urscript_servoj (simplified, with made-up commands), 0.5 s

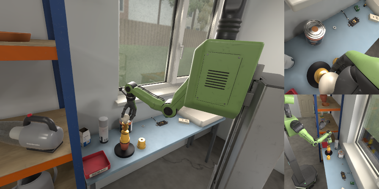R joints 24 3 86 -109 100, 534 -171 296, 13 55 -82, -16 -81 -57, 51, tips 15 13 124, 21 79 125, 3 79 126, -13 73 122. Torso joints 937. Base. Camera 55 555 812, 42 -83 -36, -88 -47 7
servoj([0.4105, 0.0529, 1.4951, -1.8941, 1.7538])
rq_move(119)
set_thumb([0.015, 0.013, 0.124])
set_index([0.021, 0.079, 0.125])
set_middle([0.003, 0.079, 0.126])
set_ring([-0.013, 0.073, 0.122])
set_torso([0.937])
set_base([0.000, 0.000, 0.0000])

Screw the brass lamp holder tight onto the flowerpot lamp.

servoj([0.3511, -0.0027, 1.5766, -1.9280, 2.7843])
rq_move(158)
set_thumb([0.015, 0.025, 0.123])
set_index([0.020, 0.073, 0.125])
set_middle([0.004, 0.075, 0.125])
set_base([0.000, 0.000, 0.0004])
